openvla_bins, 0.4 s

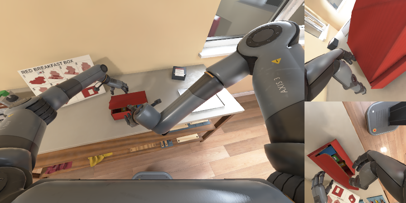R -118 48 570, -61 -41 67, 7 82 56, 31, tips 16 23 123, 26 71 125, 6 71 124, -15 71 121. L -244 -66 800, -5 50 86, -99 11 -12, 85, tips 17 4 124, 28 -98 125, 6 -97 124, -17 -98 121. Base. Head 0 52. Camera 669, 0 -62 -79

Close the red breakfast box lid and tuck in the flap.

126 122 138 128 128 128 79 129 128 128 128 127 128 128 127 128 128 126 128 130 126 124 124 106 138 227 128 128 128 128 128 128 128 128 128 128 128 128 128 128 128 128 128
